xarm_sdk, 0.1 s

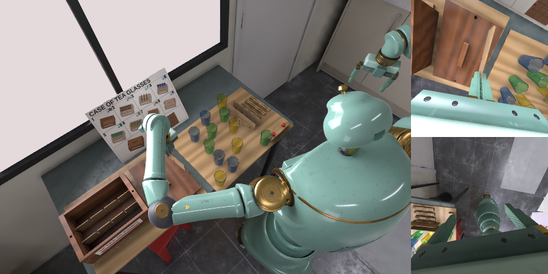R 341 -361 317, 1 1 -100, -74 -67 -1, 110. L 412 491 190, 1 0 -100, 48 -88 1, 2. Base. Camera -91 465 1066, 50 -14 -85, -35 -94 -5
right.set_servo_cartesian([340.8, -361.1, 316.6, -179.4, -0.1, -47.8])
right.set_gripper_position(850)
left.set_servo_cartesian([412.1, 490.7, 189.7, 179.7, -0.3, 28.5])
left.set_gripper_position(15)
base.move(0.0, 0.0, 0.0)

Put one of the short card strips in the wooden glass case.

right.set_servo_cartesian([340.8, -361.2, 316.5, -179.4, -0.2, -47.8])
left.set_servo_cartesian([393.4, 544.6, 189.3, 180.0, 0.1, 29.5])
left.set_gripper_position(0)
base.move(0.0, -0.1, 0.0)
